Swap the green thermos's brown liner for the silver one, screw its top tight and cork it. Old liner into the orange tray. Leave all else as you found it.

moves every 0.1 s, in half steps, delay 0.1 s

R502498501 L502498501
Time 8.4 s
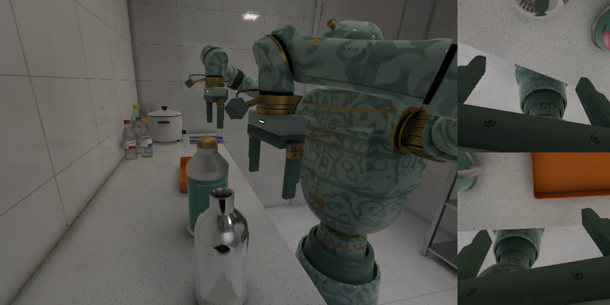C518 R487538445500600500463500593110e507496513 L521545347500600501463499593110e578503305

R502494501 L502494501
R502482501e506482501 L502482501e508468506
R504468502499500502500e511466501 L504466502499500502500e515444511
R505454502e513454500 L505452502e516436514
R505446502e513450495 L504446502e515436516
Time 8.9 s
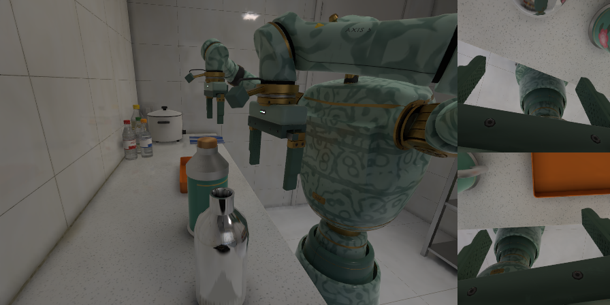C518 R487531445500600500463500593110e509490513 L521538348499600500463499593110e581493307

R501452498e513454495 L501454498e511444514
R499464497e510462498 L500466500e508458510
R500468500e508464497 L502466501e507462510
R502464501e509462500 L502464501e507460510
R504462502e510460498 L502462501e507458510
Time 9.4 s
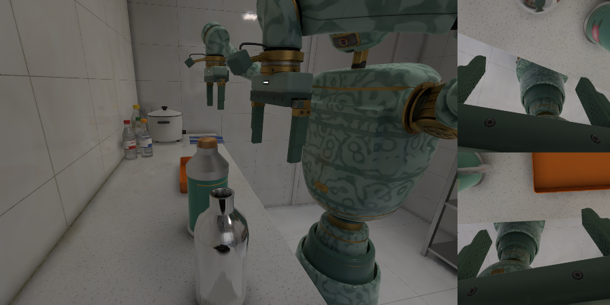C518 R487520445500600500463500593110e512478512 L521527348499600501463499593110e583481310

R502462501e510460498 L500462500e507458510
R500464500e508460497 L500464500e507458510
R500462500e509458495 L501462498e507456510
R500466500e508460497 L501466498e505460509
R500466500500500500500e506460496 L500466500500500500500e502460510
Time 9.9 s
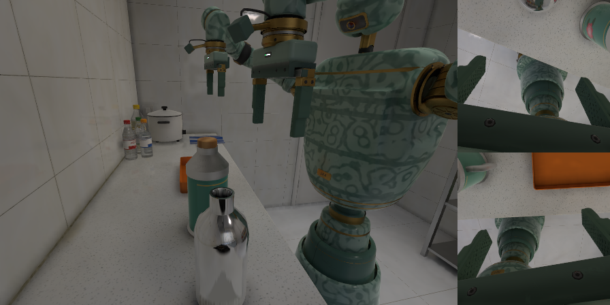C518 R487510445500600500463500593110e514467511 L521517347499600501463499593110e585469313

R498470499e506460496 L500470500e503460508
R498482499e503472497 L500482500e502472505
R500494500500500500500 Le498488504
R500500500
L498498499500500500500
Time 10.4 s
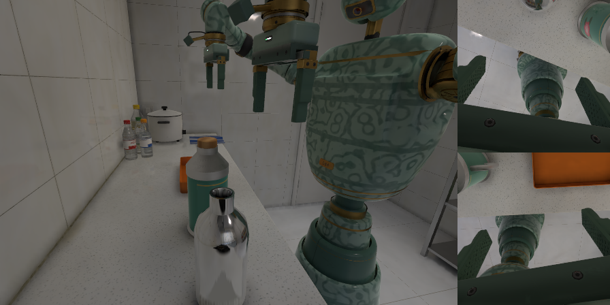C518 R487506445500600500463500593110e515462510 L521514347500600501463499593110e585463314

hold
hold
B501502497
B505510484
B510521467
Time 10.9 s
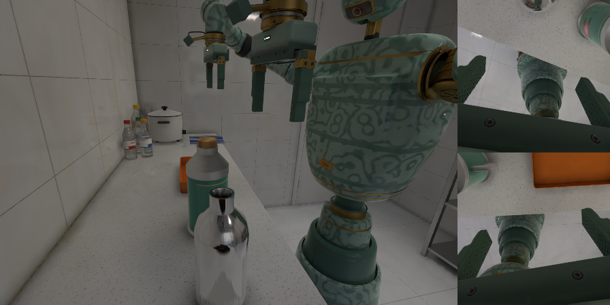C518 R487506446500600500465500594110e516461510 L519513348500600501464499593110e582463313

B515529454
B516531452
B513527458
B508517473
hold
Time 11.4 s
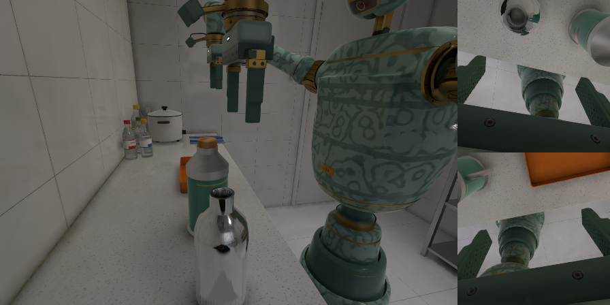C518 R488506449500600500480500598110e527461509 L505513347500600501479499598110e563463304

hold
hold
hold
hold
hold
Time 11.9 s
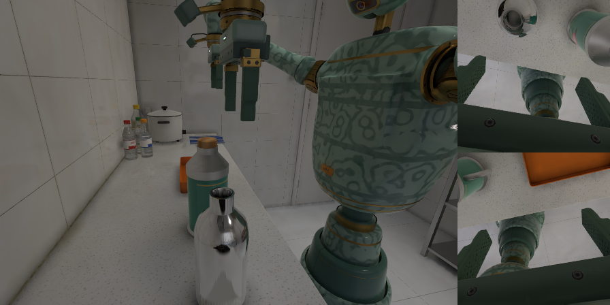C518 R488506449500600500480500598110e527461509 L505513347500600501479499598110e563463304

hold
hold
hold
R500512494494530498460 L497504510500530500468
R497524489489562495460 L492508521500562500500
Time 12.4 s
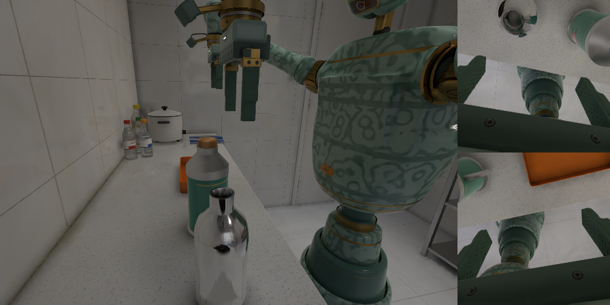C518 R488507449500600498489502599108e527463510 L505514348500600501488499599105e562464305

R493534486487582493460 L489510528500580500500
R492538481486596490477 L488510530500590500500
R493540480485600486500 L490512530500594500500
R493538480484598483500 L489512532500594500500
R493538480485598479500 L489512532500594500500
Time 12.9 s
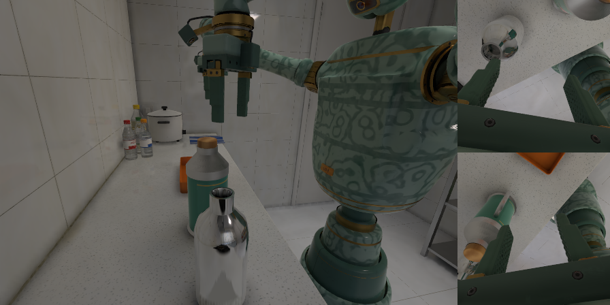C518 R486518444504599483569509571054e524474512 L501517356500600501566499575078e554473308

R494540482488598476500 L489512532500594500500
R492540481488598474500 L490512530499594502500
R493538480487596470500 L490512530499594502500
R495538480488596466500 L489512532500594500500e474544528
R494538482489594464500 L489512532500592500500e476546529
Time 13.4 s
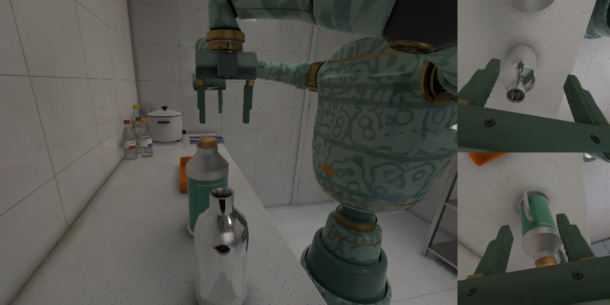C518 R484529439508594467598488487054e522486514 L498520365500600501600500495078e547483315

R493538480490592460500 L489512532500594500500e477544531
R493538480491590456500 L490512530500596500500e479536534
R493538480493590455500 L490512530500594500500e484526531
R495536480494588453500 L490512530499592502500e483518533
R495536478493586448500 L489512532499594502500e486514531
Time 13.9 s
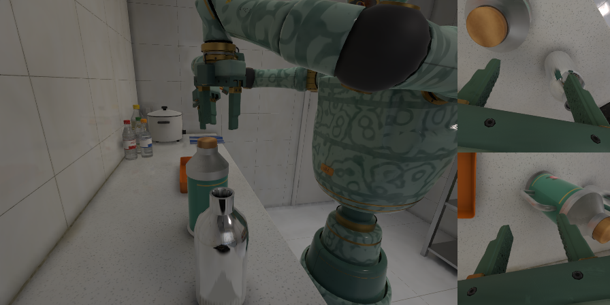C518 R482540433511587452543453423054e522497514 L495523374500600500558500418078e542492324

R495534478493584447500 L489512532500594500500e488512530
R498534477494584443500 L488512530500596500500e488510530
R501532473495582439500 L490510530500596500500e490510530
R501530471496580437500 L490510530500594500500e489512532
R503530472496578435500 L490512530500594500500e489512534
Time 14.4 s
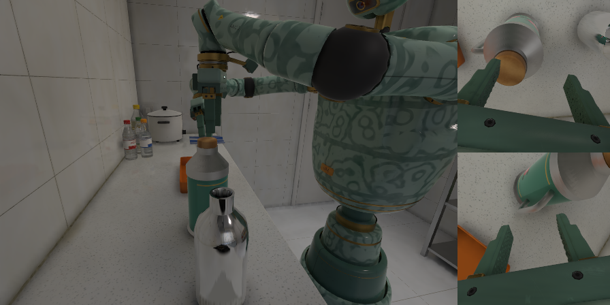C518 R481549426513578438450452428054e523507513 L491527382501600500471500404078e539495333

R504530470497574433500 L490512530500594500500e492512531
R504526468497570431500 L490510530500592500500e493514533
R506522470498562437500 L491510527500582500500e494510530
R506518477499548450500 L492508523502568501500e496510524
R505510487499526471500 L496504514502540501500
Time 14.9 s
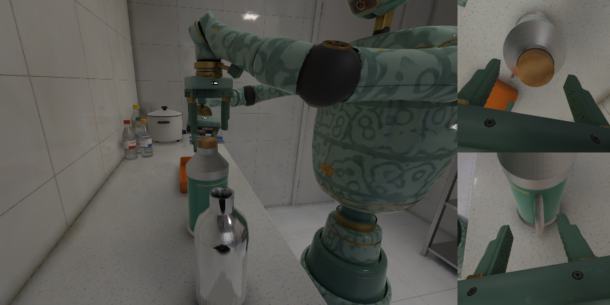C518 R482556419515568428403496476054e523516510 L488530390500600500412500453078e537498341

hold
R502498499500502500500
hold
R500500500500500500500
hold
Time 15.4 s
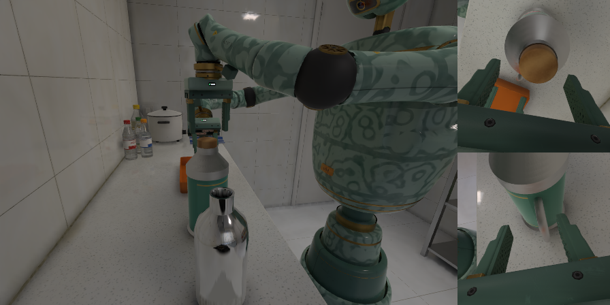C518 R482557418515567427402500480054e523516510 L488530390500600500409500458078e537498342

hold
R502498501
hold
L502498501
L502496499
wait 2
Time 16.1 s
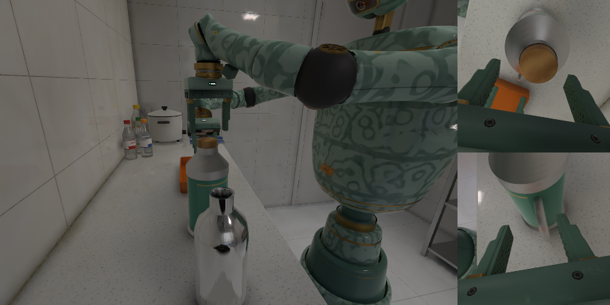C518 R482557418515567427402500480054e523516510 L488530390500600500409500458078e537498341

hold
R496518484
R494538469 L500504500
R498544462500502500500 L497524497
R501538463 L493542496
R505526472 L495538497
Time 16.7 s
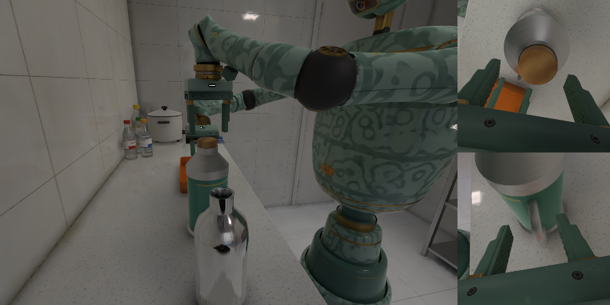C518 R482564412515567427402500480054e522521504 L488533390500600500409500458078e537502342

R505514483 L498524499
L502510501
hold
hold
R502500501500500500460 L502500501500500500460
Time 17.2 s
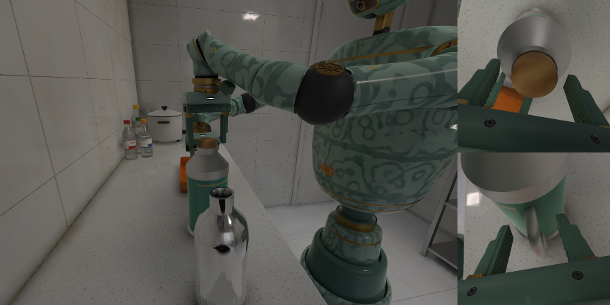C518 R482567408514567427402500481054e521522502 L487538390500600500409500458078e537505342

R502500501500500500460 L502500501500500500460
R500498500500500500460 L502498501500500500460
R500498500500500500482 L500498500500500500490
L500496500500500500490
L502484501500500500490
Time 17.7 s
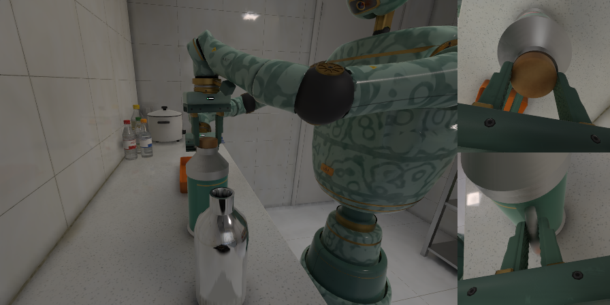C518 R482567408515567427402500480014e521522502 L487538390500600500409500458049e537505342

L502470501
L501462498
L501464498
L500478500
hold
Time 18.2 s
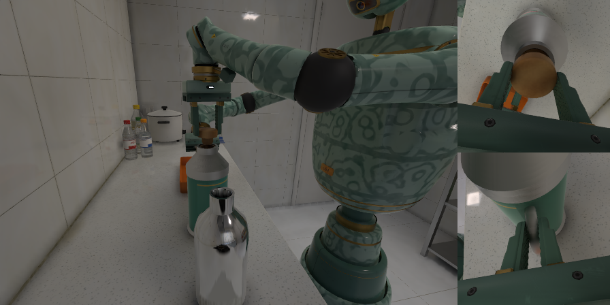C518 R482567408515567427402500480014e521522502 L487530389500600500409500458049e537498342

hold
hold
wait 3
R502496499
hold
hold
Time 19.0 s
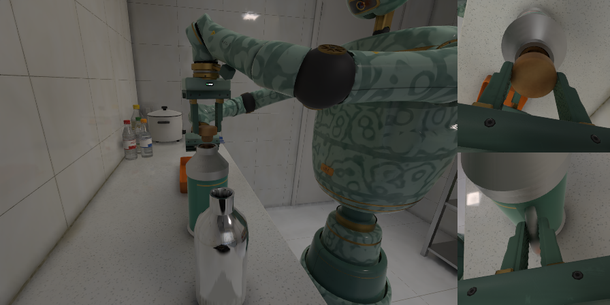C518 R482567408515567427402500481014e521522502 L487530390500600500409500458049e537498342

R500498500
L508498500
L534496505499502502500
L562494508499506502500
L586498512501508498500
L597504515501508498500
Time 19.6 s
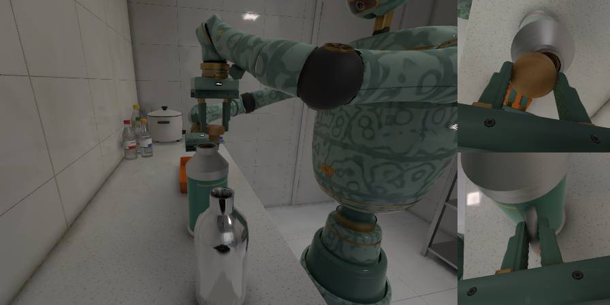C518 R482567408515567427402500480014e521522502 L496530391499600500408499461049e538498335

L599518516501508498500
L593534514501510496500
L580556511499512496500
L562576508499512498500e513570491
L540590506501510498500
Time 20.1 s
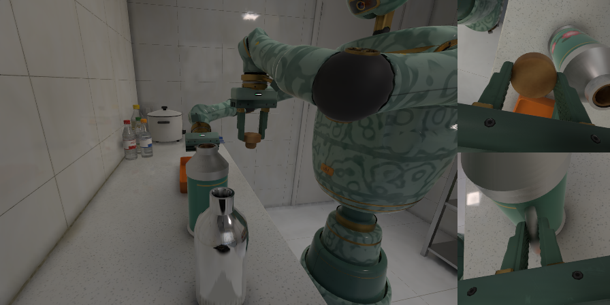C518 R482567408515567427402500480014e521522502 L520540394500600500405500469049e542507328

L522596504500508500500
L512600501500508500500
L506602500500508500500
L502600499499508502500e544594514
L502602499499508502500e551594518
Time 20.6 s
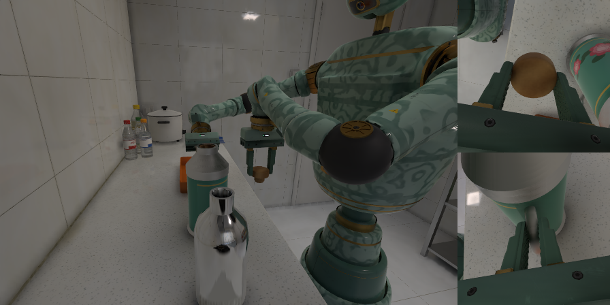C518 R482567408515567427402500480014e521522502 L524567395501600500403501477049e550532330

L502602499499508502500e555586521
L504598501499508502500e555574521
L502582501e545556518
L502564501e534538513
L500542500e523524508
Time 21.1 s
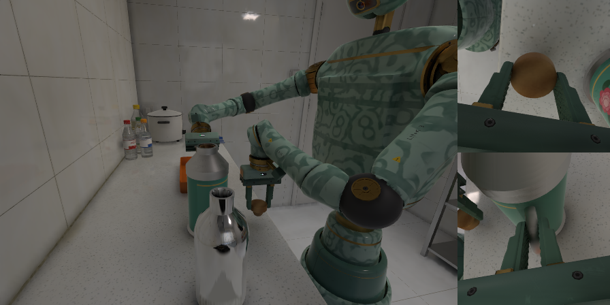C518 R482567408515567427402500480014e521522502 L524593395500600500402500483049e563550335

L500522500500502500529
L502510501
hold
hold
hold
hold
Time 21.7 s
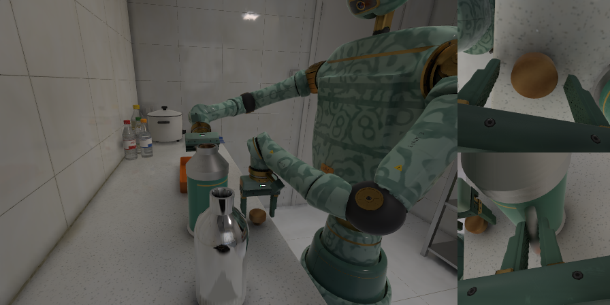C518 R482567408515567427402500480014e521522502 L524597395500600500401500484078e564551335

L500466500500496500500
L498432499500494500500
L498412499502494501500
L500404500500492500500
L500400500500492500500
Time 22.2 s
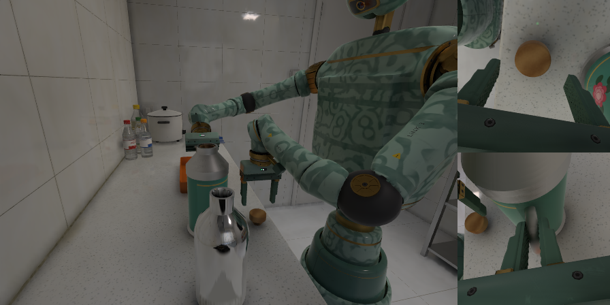C518 R482567408515567427402500480014e521522502 L524580395500600500402500479078e556541332

L500398500500492500500
L500396500501492498500
L498396499501492498500
L492398498500492500500e466410495
L482402497498492499500e473416501
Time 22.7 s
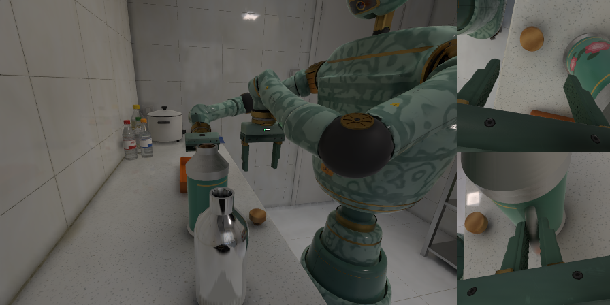C518 R482567408515567427402500480014e521522502 L523552395499600500404499472078e544517328

L462408494501490498500
L442422491501490498500
L424444488500490500500
L412464487500490500500
L407484484500492500500e487478532
